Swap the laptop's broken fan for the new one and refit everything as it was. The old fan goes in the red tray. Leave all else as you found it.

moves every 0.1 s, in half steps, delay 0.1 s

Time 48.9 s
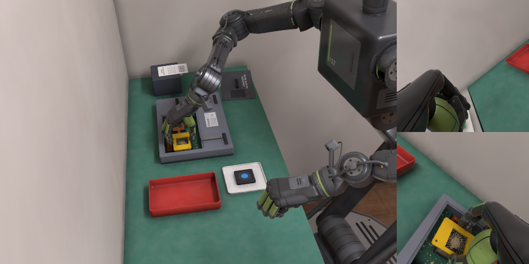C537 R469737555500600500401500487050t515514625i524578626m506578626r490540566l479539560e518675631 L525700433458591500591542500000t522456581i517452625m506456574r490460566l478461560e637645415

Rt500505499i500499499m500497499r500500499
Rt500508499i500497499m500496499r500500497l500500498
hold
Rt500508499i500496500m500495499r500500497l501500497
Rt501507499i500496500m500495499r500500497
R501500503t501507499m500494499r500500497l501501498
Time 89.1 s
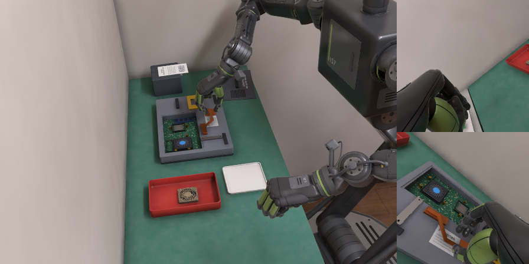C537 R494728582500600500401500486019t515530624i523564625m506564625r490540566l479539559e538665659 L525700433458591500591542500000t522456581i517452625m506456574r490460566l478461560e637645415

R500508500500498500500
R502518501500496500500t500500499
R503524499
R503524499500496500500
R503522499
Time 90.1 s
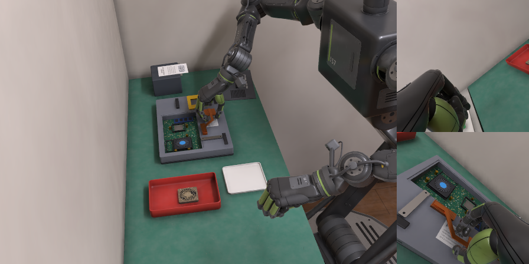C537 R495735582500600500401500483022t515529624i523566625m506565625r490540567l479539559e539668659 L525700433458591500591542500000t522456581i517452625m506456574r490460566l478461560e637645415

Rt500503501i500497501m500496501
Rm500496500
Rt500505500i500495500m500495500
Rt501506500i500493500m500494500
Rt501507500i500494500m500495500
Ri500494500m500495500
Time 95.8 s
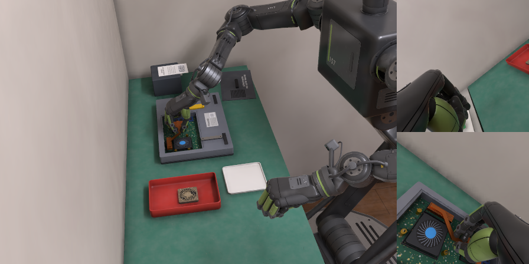C537 R466737568494600500400494493003t515535625i525552626m506554625r490543556l478542551e523674640 L525700433458591500591542500000t522456581i517452625m506456574r490460566l478461560e637645415

R501500503498502499500
R501504503497502497500
R501510503e498496499
R502510501t504519494i496490496
R502506501
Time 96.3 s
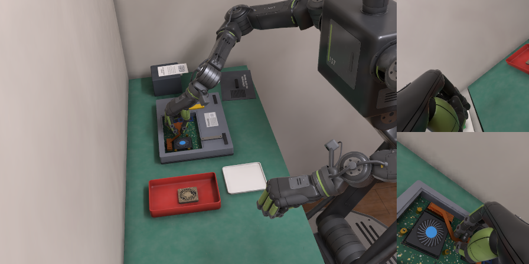C537 R466739568496600499400496494003t515535625i525552626m506554625r490543556l478542551e523674640 L525700433458591500591542500000t522456581i517452625m506456574r490460566l478461560e637645415

hold
hold
R501494503
R501490503
R502488501
R502488501
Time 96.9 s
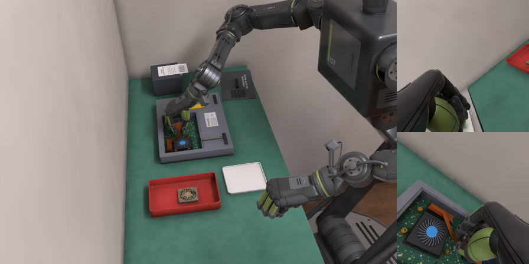C537 R466739568496600499400496493003t515535625i523553626m506554625r490543556l478542551e523674640 L525700433458591500591542500000t522456581i517452625m506456574r490460566l478461560e637645415

hold
R499494502
hold
hold
R502500501497496501500
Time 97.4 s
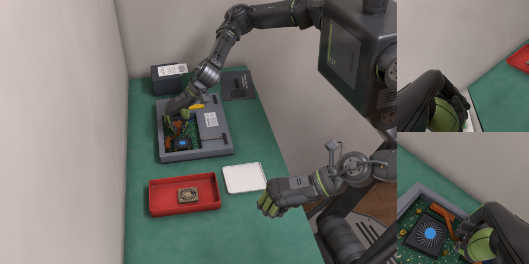C537 R466737568496600499400495494003t515535625i523553626m506553625r490543556l478542551e523673640 L525700433458591500591542500000t522456581i517452625m506456574r490460566l478461560e637645415

R503500503496492501500t502518494i498490496
R503500503494490500500
R501502503494492498500
R501506503
R501508503
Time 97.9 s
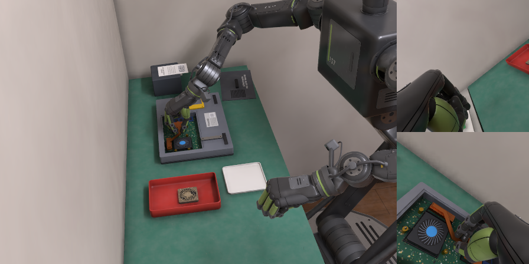C537 R466738568496600495401496488003t515535625i523553626m506553625r490543556l478542551e524673642 L525700433458591500591542500000t522456581i517452625m506456574r490460566l478461560e637645415

R502506501
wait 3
Rt501509497i500495498m500496498
Rt500499500i500499500m500499500
Rt500498500i499502500m500502500
Rt500496500i499504500m500504500
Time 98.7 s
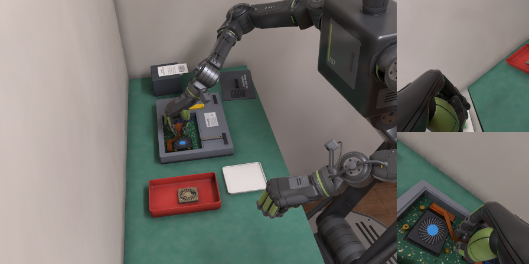C537 R466740568496600495401496488005t515534625i523554626m507554625r490543556l478542551e525674642 L525700433458591500591542500000t522456581i517452625m506456574r490460566l478461560e637645415

Rt500491499i500513499m500511499r500499502l500499501
Rt500493499m500511500r500500504l500498505
Rt500497499i501508499m500507500r500498506l500499504
Ri501501500r500499503l501498504
Rr500497504l501499504
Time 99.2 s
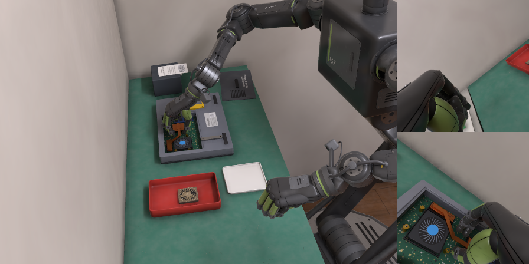C537 R466739568496600495401496488024t515526624i523566625m507565625r490543559l478540554e525674642 L525700433458591500591542500000t522456581i517452625m506456574r490460566l478461560e637645415

Rt500501500r500498503l501499504
R502492501r500499503
R502478501r500500502
R501468503l500500501
R501468503r500501501
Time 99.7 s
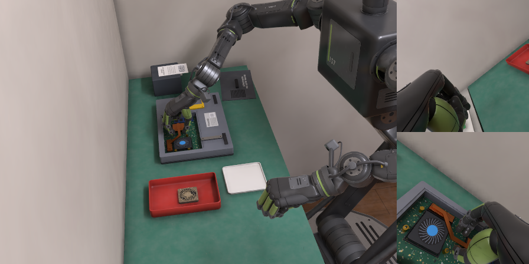C537 R466738568496600495401496488023t515528624i524565625m507566625r490540565l479539559e525673642 L525700433458591500591542500000t522456581i517452625m506456574r490460566l478461560e637645415

R502476501
R502488501
hold
hold
R501482503t500494500i500507500m500506500
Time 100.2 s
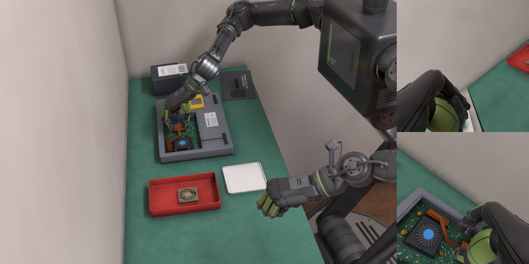C537 R466733568496600495401496487023t515528624i524565625m507566625r490540566l479539560e525671643 L525700433458591500591542500000t522456581i517452625m506456574r490460566l478461560e637645415

R503466510t500482500i500519500m500518500
R513468536t500479500i500521500m500521500
R521484567503500499500
R527494588503498497500e549472561
R530498597503498497500
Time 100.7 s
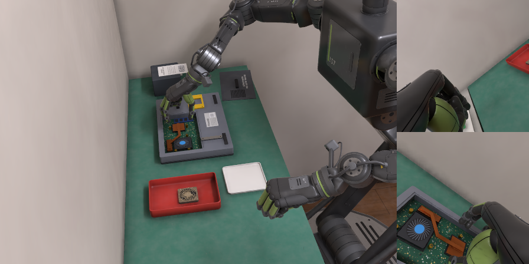C537 R468728573496600496401496488059t515510624i524584626m507584625r490540566l479539560e529668649 L524700433458591500591542500000t522456581i517452625m506456574r490460566l478461560e637645415

R531500600503500497500
R533500596503500497500
R529498588
R526498579503500499500
R520498560
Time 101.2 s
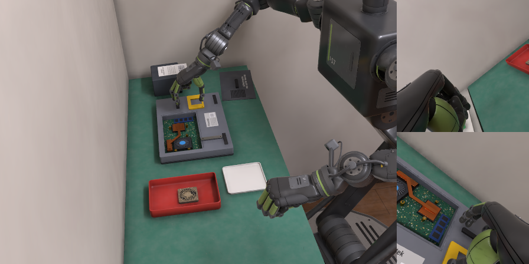C537 R476728601499600499401498487067t515506624i524587626m507587625r490540566l479539560e546660665 L525700433458591500591542500000t522456581i517452625m506456574r490460566l478461560e637645415

R512500540501500498500
R506500519501500498500
hold
hold
R500498500
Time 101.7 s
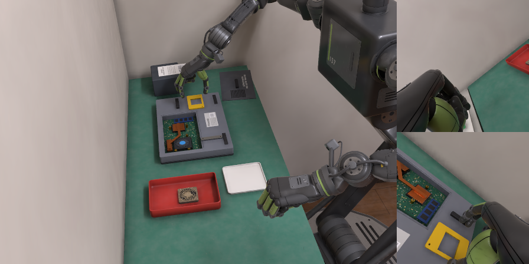C537 R479728610500600500401500487067t515506624i524587626m507587625r490540566l479539560e553657669 L525700434458591500591542500000t522456581i517452625m506456574r490460566l478461560e637645415

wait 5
R503508499
R503518497
R503524497
R503522499
R502518501500498500500
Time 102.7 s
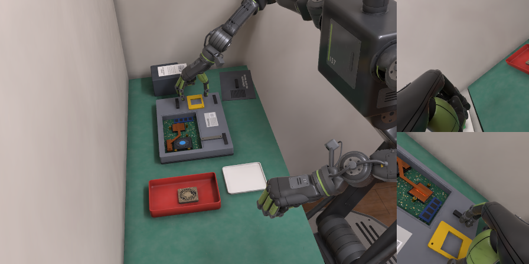C537 R479731610500600500401500487067t515506624i524587626m507587625r490540566l479539560e552659668 L525700434458591500591542500000t522456581i517452625m506456574r490460566l478461560e637645415

R502516501
hold
R502502501
hold
hold
Rt500507500i500495500m500495500
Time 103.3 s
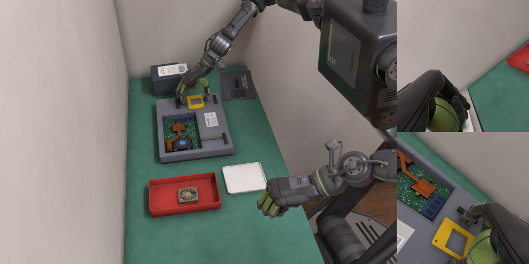C537 R480735610500600500401500486067t515506624i524587626m507587625r490540566l479539560e551659668 L525700434458591500591542500000t522456581i517452625m506456574r490460566l478461560e637645415

hold
Rt500507500m500495500
Rt500505500i500495500m500495500
Rt500504500i500495500m500495500
Rt500504500i500495500m500495500
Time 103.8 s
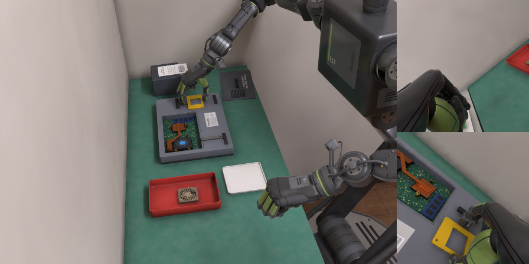C537 R480735610500600500401500486052t515514624i524581626m507581625r490540566l479539560e551659668 L525700433458591500591542500000t522456581i517452625m506456574r490460566l478461560e637645415

Rt500499500i500499500m500495500
Rt501502500i500499500m500499500
Rt501506499i500497499m500498499r500500499l500500499
Rr500500497l501500497
Rt500508500i500496500m500497500
Rt500507500i499496500m500496500r500500497l501500497
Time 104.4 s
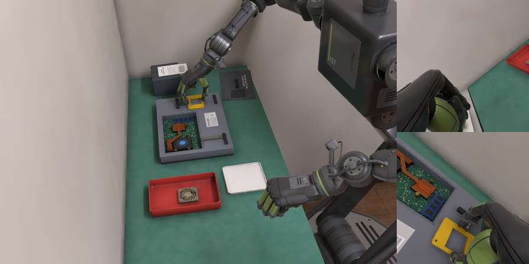C537 R480735610500600500401500486044t515518624i524576625m507577625r490540564l479539558e551659668 L525700433458591500591542500000t522456581i517452625m506456574r490460566l478461560e637645415

R500498500t500508500m500496500r500500497l500500497
R500496500t501507499i500497500m500495499
R500494500t501508499r500500497l500501498
R500490500r500500497l501501498
R502488501
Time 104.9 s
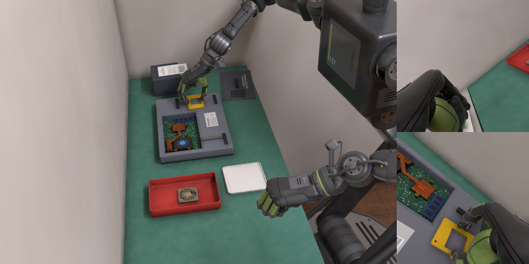C537 R480734610500600500401500486040t515520624i524574625m507576625r491540560l479539554e551659668 L525700434458591500591542500000t522456581i517452625m506456574r490460566l478461560e637645415

R502486501r499501498l500501498
R502482501
R502476501
R500480500r500501499l500501499
R500488500
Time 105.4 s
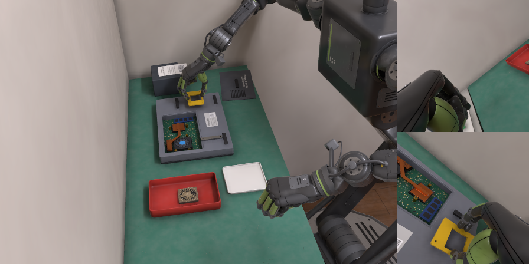C537 R480730610500600500401500486040t515520624i524574625m507576625r490541557l479541552e553658669 L525700434458591500591542500000t522456581i517452625m506456574r490460566l478461560e637645415

hold
Rr500501499
hold
R499500491
R496500473502502501500
R490498448
